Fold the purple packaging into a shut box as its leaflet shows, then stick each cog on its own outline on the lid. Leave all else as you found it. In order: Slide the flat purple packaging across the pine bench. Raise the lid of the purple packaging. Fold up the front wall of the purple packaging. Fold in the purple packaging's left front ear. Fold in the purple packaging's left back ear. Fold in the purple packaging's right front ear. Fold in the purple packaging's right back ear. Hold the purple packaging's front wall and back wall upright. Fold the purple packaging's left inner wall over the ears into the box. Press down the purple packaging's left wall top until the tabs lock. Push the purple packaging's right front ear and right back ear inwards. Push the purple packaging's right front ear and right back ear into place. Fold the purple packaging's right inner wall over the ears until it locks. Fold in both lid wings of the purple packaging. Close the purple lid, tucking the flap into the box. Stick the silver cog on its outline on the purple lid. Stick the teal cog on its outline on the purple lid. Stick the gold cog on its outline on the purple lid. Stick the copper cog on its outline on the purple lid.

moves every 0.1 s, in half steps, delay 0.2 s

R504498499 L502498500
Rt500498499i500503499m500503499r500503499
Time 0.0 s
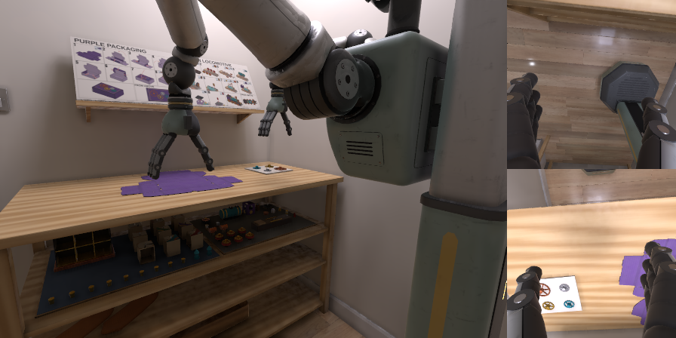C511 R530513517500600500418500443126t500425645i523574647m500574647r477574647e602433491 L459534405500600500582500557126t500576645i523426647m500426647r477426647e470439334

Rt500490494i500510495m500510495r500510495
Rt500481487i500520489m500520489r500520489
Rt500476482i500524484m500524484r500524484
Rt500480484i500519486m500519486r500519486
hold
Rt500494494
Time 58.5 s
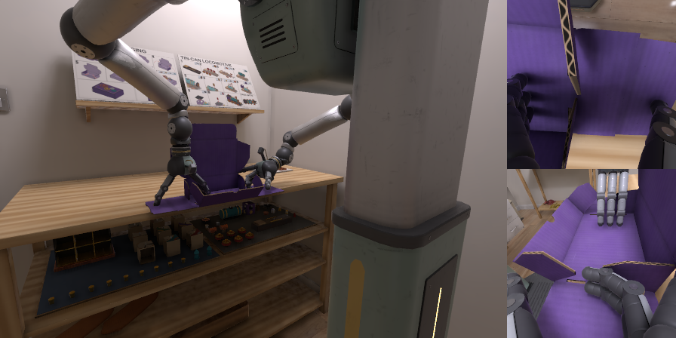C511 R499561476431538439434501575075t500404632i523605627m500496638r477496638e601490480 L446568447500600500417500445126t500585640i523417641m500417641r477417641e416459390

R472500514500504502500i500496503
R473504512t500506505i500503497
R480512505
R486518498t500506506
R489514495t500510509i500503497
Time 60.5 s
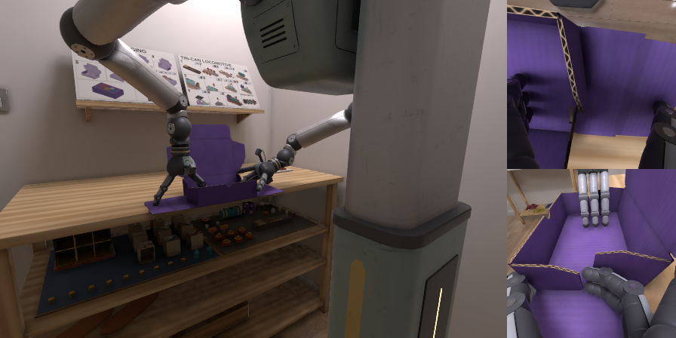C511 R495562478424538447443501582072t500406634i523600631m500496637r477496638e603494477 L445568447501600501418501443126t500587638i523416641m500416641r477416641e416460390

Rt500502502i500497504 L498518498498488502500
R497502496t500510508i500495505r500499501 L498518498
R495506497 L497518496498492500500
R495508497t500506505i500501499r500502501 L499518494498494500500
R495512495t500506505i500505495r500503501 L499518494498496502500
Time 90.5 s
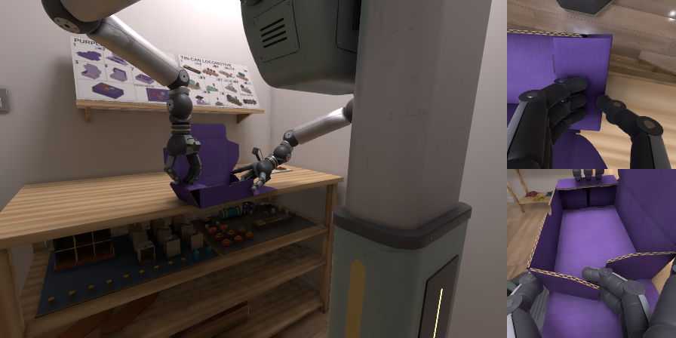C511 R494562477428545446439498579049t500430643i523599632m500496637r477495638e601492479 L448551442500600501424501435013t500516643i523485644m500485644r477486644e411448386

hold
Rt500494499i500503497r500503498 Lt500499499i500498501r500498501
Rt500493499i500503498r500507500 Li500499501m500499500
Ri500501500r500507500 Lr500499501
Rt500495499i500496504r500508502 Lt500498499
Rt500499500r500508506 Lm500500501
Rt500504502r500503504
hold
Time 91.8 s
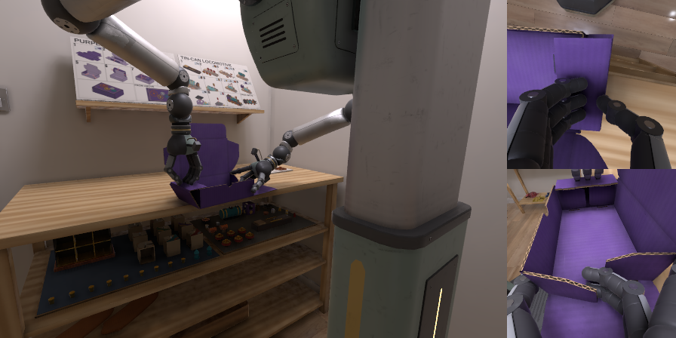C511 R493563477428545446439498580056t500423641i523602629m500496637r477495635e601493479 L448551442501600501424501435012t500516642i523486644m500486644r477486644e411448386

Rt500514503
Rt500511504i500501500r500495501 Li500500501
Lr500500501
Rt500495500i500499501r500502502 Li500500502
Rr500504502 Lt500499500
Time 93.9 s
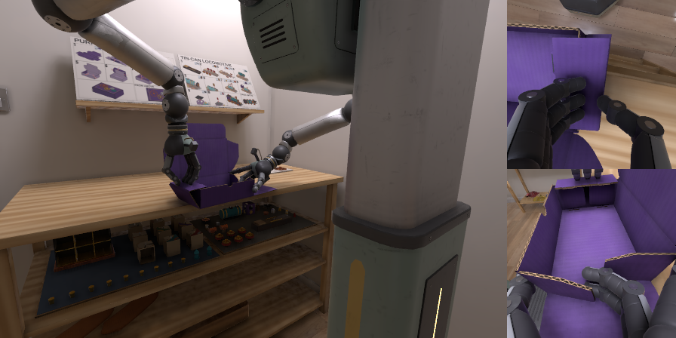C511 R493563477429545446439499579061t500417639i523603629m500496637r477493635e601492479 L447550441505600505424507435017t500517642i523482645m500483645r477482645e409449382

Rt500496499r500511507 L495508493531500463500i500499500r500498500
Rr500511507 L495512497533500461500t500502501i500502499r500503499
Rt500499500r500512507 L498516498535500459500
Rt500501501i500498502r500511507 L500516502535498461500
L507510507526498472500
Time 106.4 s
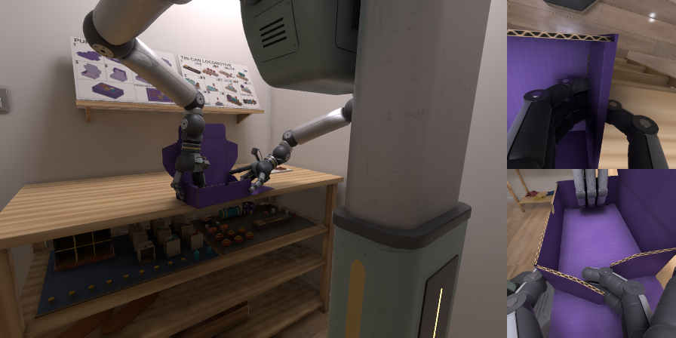C511 R493563477429545446439498579044t500434645i523605627m500496637r477494636e601492479 L450565444490599491426487434005t500512643i523489645m500489645r477490645e422457399

R500500500500500500500t500499500i500501499 L500500498t500499500i500501500
Rt500496500i500502498r500512507 L500498498t500497500m500502500
Rt500494499i500502497r500511506 Lr500502499
Rt500498500i500503497r500508505 Lt500496499
Rt500503500i500503497r500506504 Lt500495498i500502499
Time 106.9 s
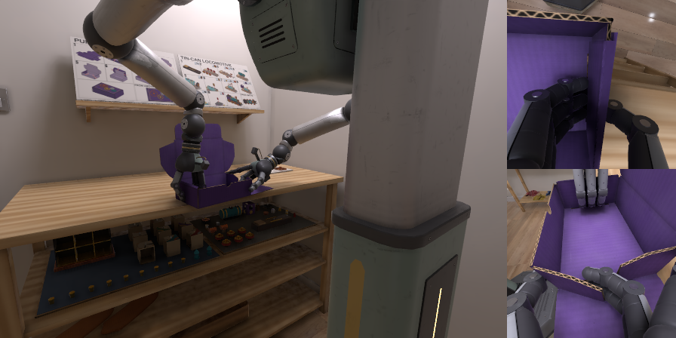C511 R493562478429545446439498579045t500434645i523604628m500496637r477498638e601492479 L449565445490599491426486434007t500513644i523488646m500488646r477489646e422457399

R499504494t500501500i500501499r500499500 Lt500496498
R499514492500500500500t500501500i500501499 L498504498t500497499r500500501
R500522488i500501499
R500498498500500500500i500501499r500501501 L500498498i500501500
Lt500498499
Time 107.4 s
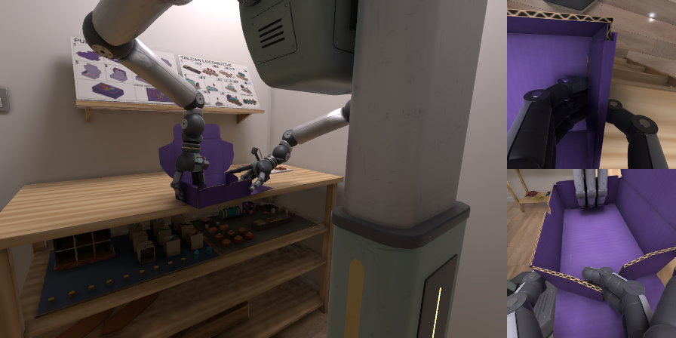C511 R493563478429545446439498579046t500433645i523605627m500496637r477497637e601492479 L449565445490599491426486434007t500513644i523488645m500488646r477489646e422457399

Ri500501499
hold
hold
R505510491500500498500 L499502496
R507520489497500496500 Lm500501500
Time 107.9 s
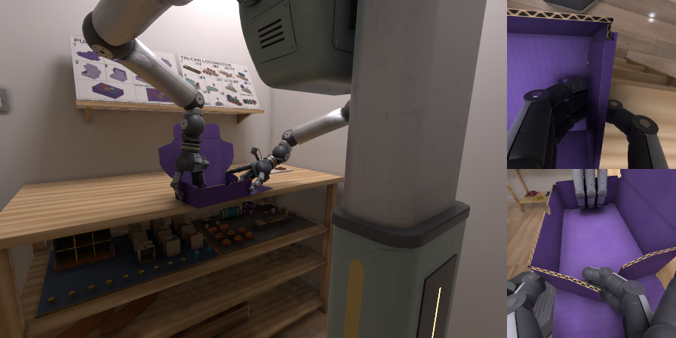C511 R493562478429545446439498579046t500432644i523606626m500496637r477497638e601492479 L449565445490599491426486434007t500513644i523487646m500488646r477488647e422457399

R507520489 L498502498
R508520489 Lt500498500
hold
R500500500500500500500 L500500500
Lr500499500
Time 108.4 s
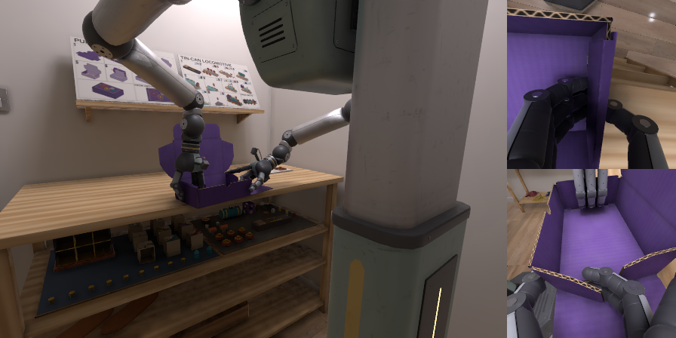C511 R493563477429545446439498579046t500432645i523607625m500496637r477498637e601492479 L449565445490599491426486434007t500513644i523487646m500488646r477488647e422457399

R498500498
Li500502499m500502499r500499500
hold
Li500502500m500502500r500501499
R503508493 L499500496
R507518489498500498500t500501501
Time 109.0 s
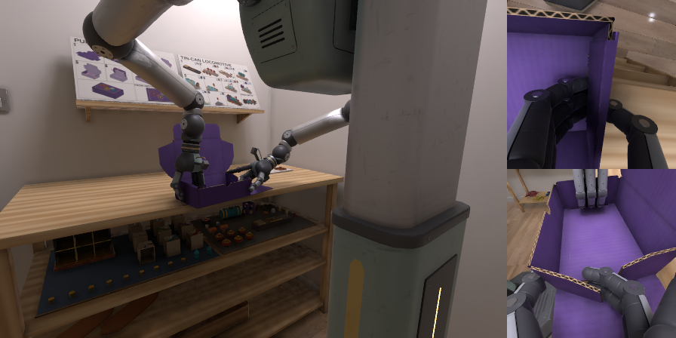C511 R493562478429545446439498579046t500432644i523607625m500496637r477497638e601492479 L449565445490599491426486434007t500513645i523488645m500489646r477488647e422457399

R508520489497500496500
L498502498
R509520491
hold
Rt500499499
Ri500499501 Lm500502499r500500501
hold
Rt500501500r500500501
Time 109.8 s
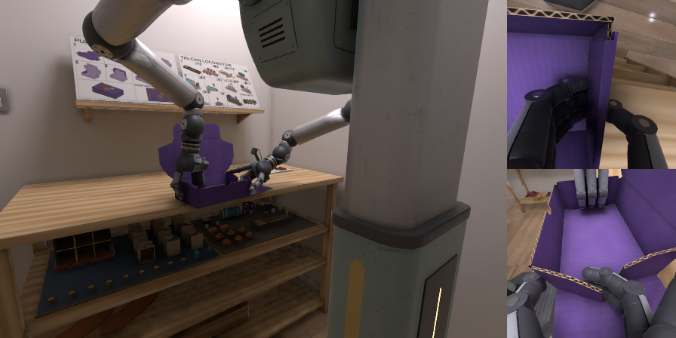C511 R493563477429545446439498579046t500432645i523606626m500496637r477498637e601492479 L449565445490599491426486434007t500513645i523488646m500488647r477488646e422457399

Rt500502500i500499501
Rt500503500
hold
Rr500499501
Rt500501501
Rt500502501
hold
Rt500501501
hold
Rt500503500
Ri500498502
Rt500503500
Rt500505501
Rt500505501i500498502
hold
Rt500505501r500499500
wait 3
R507520493
hold
Rr500499500
R507522493
hold
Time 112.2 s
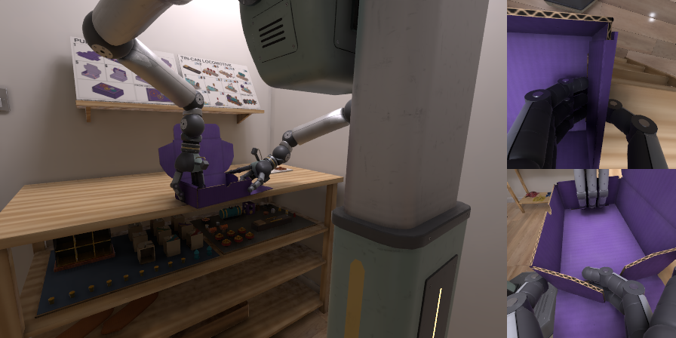C511 R493563477428544446439498579041t500437645i523605627m500496637r477500636e601493479 L449565445490599491426486434007t500513645i523488646m500488646r477488647e422457399

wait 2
Rt500508501r500499500
Rt500509501
Rt500511501
Rt500511501
Rt500511501
Rt500511501i500497503r500499500
hold
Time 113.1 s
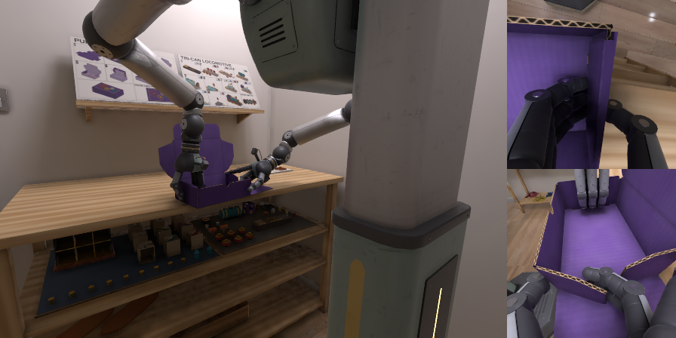C511 R493563477428544446439498579038t500441645i523605627m500496637r477500636e601493478 L449565445490599491426486434007t500513645i523488646m500488646r477488647e422457399

hold
hold
Rt500509500
Rt500511500r500499500
Rt500514500
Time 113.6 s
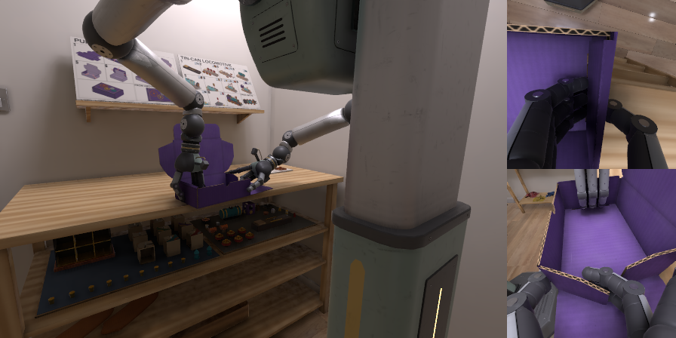C511 R493563477428544446439498579036t500442645i523605627m500496637r477501636e601493478 L449565445490599491426486434007t500513645i523488646m500488646r477488647e422457399

Rt500516500
Rt500517500
Rt500517501
hold
hold
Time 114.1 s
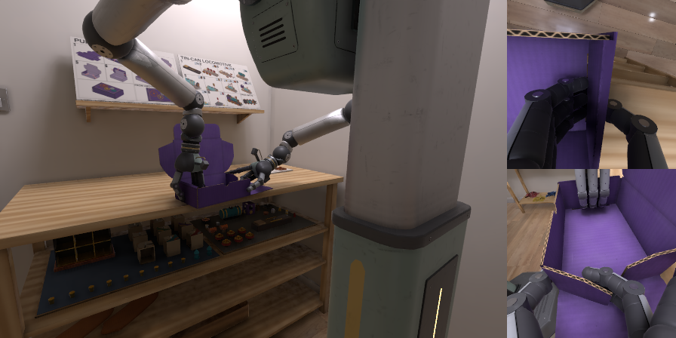C511 R493563476428544446439498579033t500445644i523606626m500496637r477502635e601493478 L449565445490599491426486434007t500513645i523488646m500488647r477488647e422457399

Rt500495500i500497503r500499500
Rt500492499i500494505
Rt500490498
Rt500491498
hold
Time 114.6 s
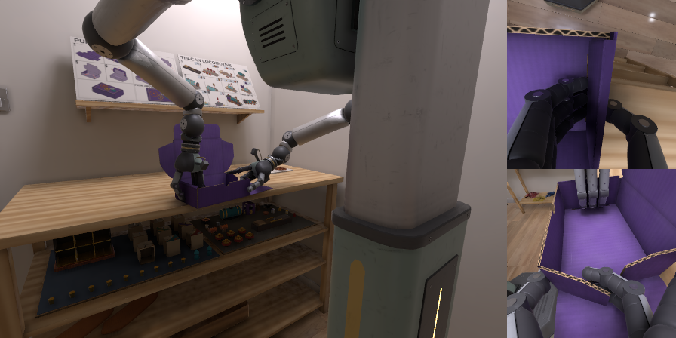C511 R493563477428544446439498579038t500440644i523605626m500496637r477501634e601493478 L449565445490599491426487434007t500513645i523488646m500488646r477488647e422457399

Rt500502501
Rt500506501
hold
hold
Rt500517502i500492507
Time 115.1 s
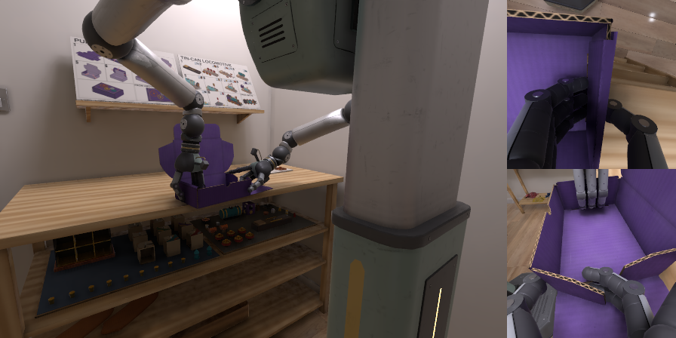C511 R493563477428544446439498580041t500437644i523605627m500496637r477500634e601493478 L449565445490599491426487434007t500513645i523488646m500488646r477488647e422457399

Rt500520501i500491507
Rt500520501
Rt500520500
Rr500499500
Rt500516501
Rt500514502i500493506
